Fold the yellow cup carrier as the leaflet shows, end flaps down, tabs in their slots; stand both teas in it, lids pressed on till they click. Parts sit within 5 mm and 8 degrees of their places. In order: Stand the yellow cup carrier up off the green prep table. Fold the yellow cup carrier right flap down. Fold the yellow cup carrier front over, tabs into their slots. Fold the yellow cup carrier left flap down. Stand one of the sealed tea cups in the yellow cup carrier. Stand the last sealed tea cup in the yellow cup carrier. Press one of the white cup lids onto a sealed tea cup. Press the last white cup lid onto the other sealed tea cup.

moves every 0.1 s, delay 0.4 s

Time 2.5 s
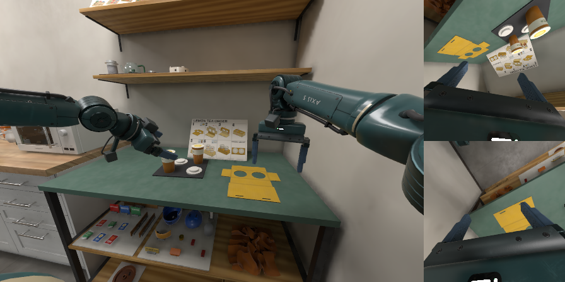C515 R548545344500600501411500545110e557515273 L465535365545552573444453568110e394498266 E526515

L538473474539530505500e495512516
L536480462539531504500e496510515
L531486453538531503500e496510514
L524494448535531502500e497511514
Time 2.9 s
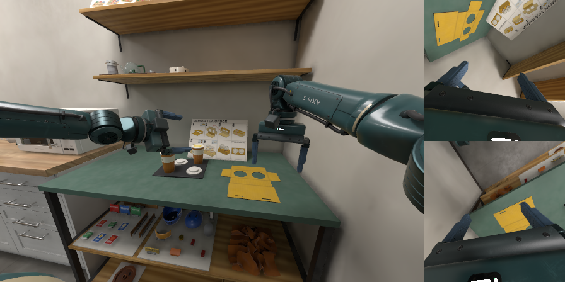C515 R548545344500600501411500545110e557515273 L481523365572517568473417549110e393499271 E526515

L516500445533531501500e497511514
L509506443531531500500e497511513
L501512442528530499500e498510512
L494516445525529499500e499510511
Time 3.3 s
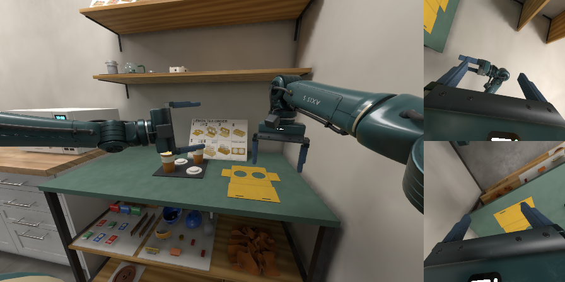C515 R548545344500600501411500545110e557515273 L494515350593494537490401509110e392504277 E526515

L488518449523528498500e499509510
L484520453521528498500e499509510
L480521459518526498500e499509510
L478521465515524498500e499508508
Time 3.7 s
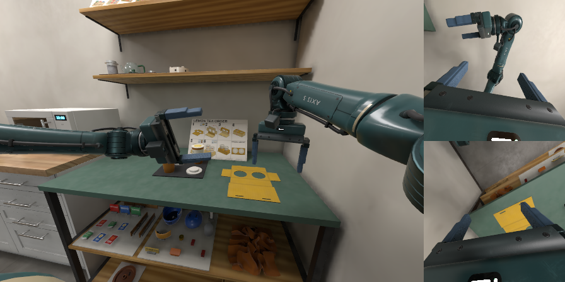C515 R548545344500600501411500545110e558515273 L498518323598488482482408465110e390508282 E526515

L476520470513522498500e499507507
L477518476510519498500e499506506
L479515481508516499500e500505505
L481513485507514499500e500505504
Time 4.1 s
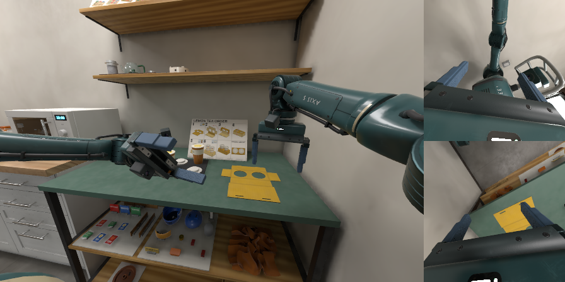C515 R548545344500600501411500545110e557515273 L491526306585494447464421451110e390512286 E526515

L484510488506512499500e500504503
L487508492504509500500e500502503
L491505495502506500500e500501502
L496503497501503500500
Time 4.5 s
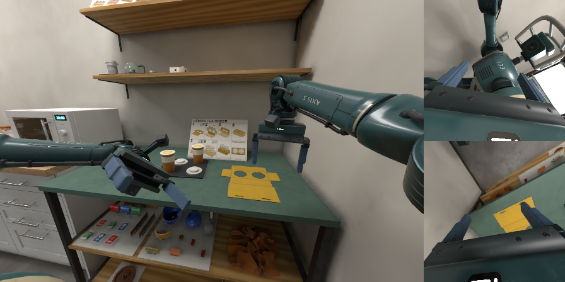C515 R548545344500600501411500545110e558515273 L480534294564503424446431452110e389515289 E526515

hold
hold
L500500500
Le495512502
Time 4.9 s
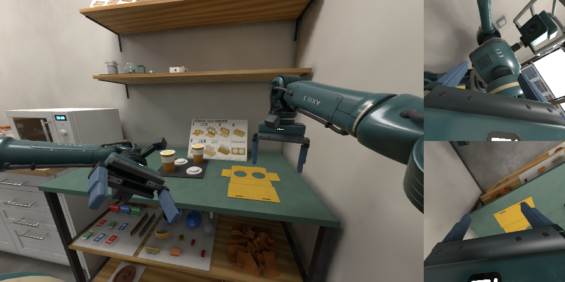C515 R548545344500600501411500545110e558515273 L475537291555506417440434455110e389516290 E526515

Le490528505
Le489538507
Le490541507
Le493540507
L501500500e496540508
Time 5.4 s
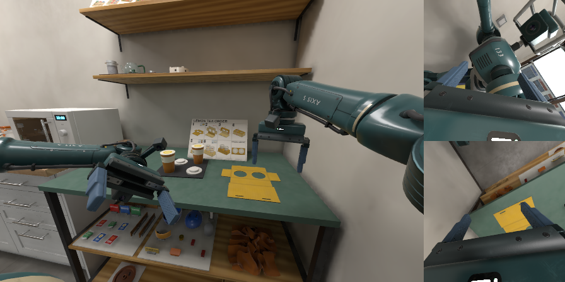C515 R548545344500600501411500545110e557515273 L475537291555507417440434455110e388518290 E526515

Le499532507
Le500522504
L500500501e500516503
Le500510503
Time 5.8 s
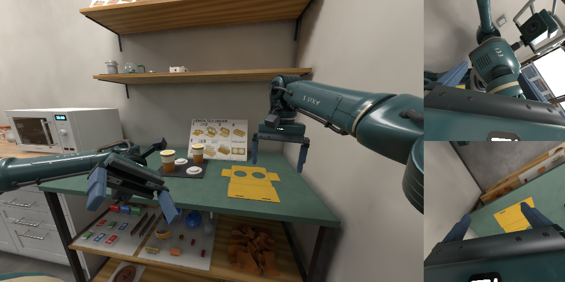C515 R548545344500600501411500545110e557515273 L475537291554507416439434455110e384535293 E526515

hold
hold
hold
hold
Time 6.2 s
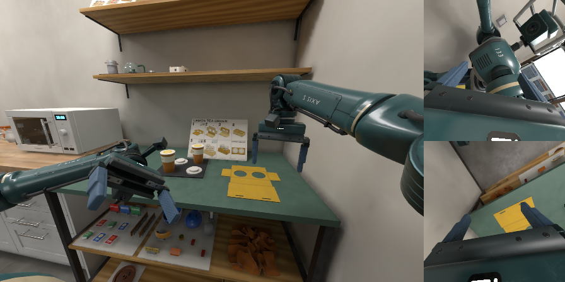C515 R548545344500600500411500545110e557515273 L475537291554507416439434455110e384545295 E526515

hold
L500500502499499500500
L500500504499498501500
L501500505499497502500
L501500507498497503500
L501500509497497504500
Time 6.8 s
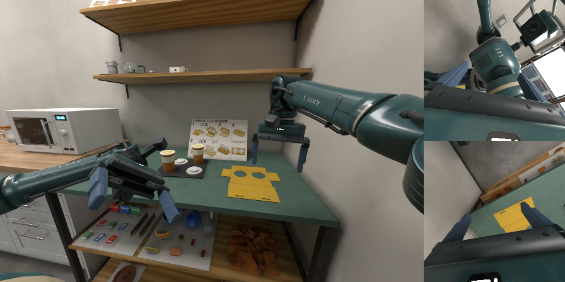C515 R548545344500600501411500545110e558515273 L475537291554507416439434455110e384547295 E526515

L501500511496496505500
L501499512496495505500
L500499513496494505500
L501500515495493506500
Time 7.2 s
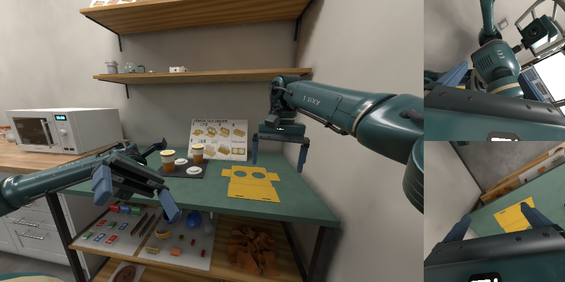C515 R548545344500600501411500545110e558515273 L476537293557507418443432454110e384548295 E526515

L501500516494493507500
L501499518493493507500e500499500
L501499519492493507500e501496501
Re500500501 L501500520492492508500e501507502
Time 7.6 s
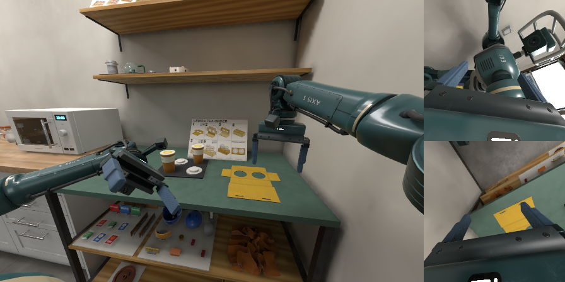C515 R548545344500600501411500545110e558515273 L476537297561507421450426455110e384548295 E526515

Re500500500 L500500521491492508500e502511503
L501499524490491509500e502511505
L502500529487490510500e503507506
Re500500500 L502500528487491510500e503503506
